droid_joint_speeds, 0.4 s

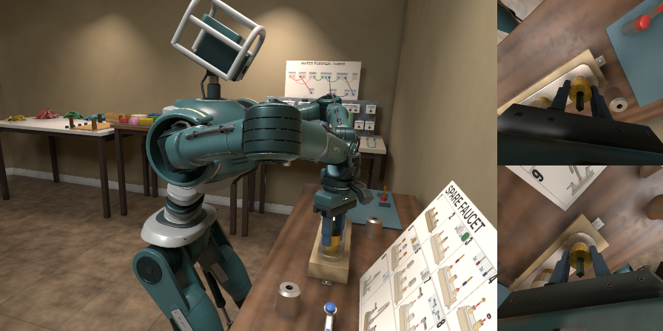R joints 110 37 -113 116 100 -75 105, 391 -128 86, 0 -1 -100, -51 -86 1, 37. L joints 103 29 -104 112 97 -78 -145, 392 75 88, 1 0 -100, 72 70 1, 36. Torso joints 358. Base. Camera 413 -899 458, -28 92 -26, 95 30 3

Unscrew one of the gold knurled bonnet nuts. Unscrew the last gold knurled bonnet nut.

[-0.04, 0.02, 0.06, 0.01, -0.02, -0.04, -2.03, 1.00, 0.11, -0.02, -0.12, 0.01, 0.07, 0.10, 2.02, 1.00, -0.001, 0.000, 0.000, 0.000]
